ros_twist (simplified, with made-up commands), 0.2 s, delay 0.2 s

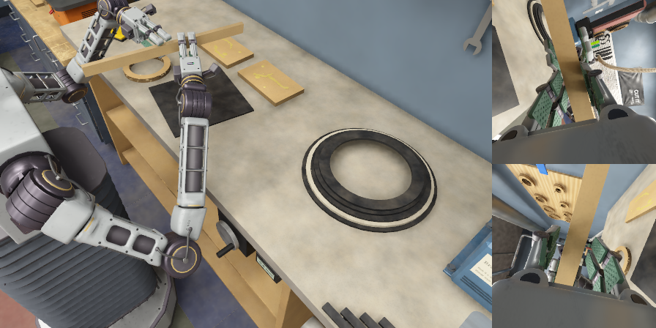R 578 -23 271, 47 87 16, 2 17 -99, 58. L 521 26 277, 17 -97 -17, -1 -18 98, 34. Camera 109 -891 861, 41 51 -76, 78 -63 0

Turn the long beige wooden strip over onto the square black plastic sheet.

right_twist: {linear: {x: -0.052, y: -0.081, z: -0.017}, angular: {x: 0.00, y: 0.00, z: 0.00}}
right_gripper: {position: 0.070}
left_twist: {linear: {x: 0.010, y: 0.012, z: 0.000}, angular: {x: 0.17, y: -0.06, z: -0.14}}
left_gripper: {position: 0.000}
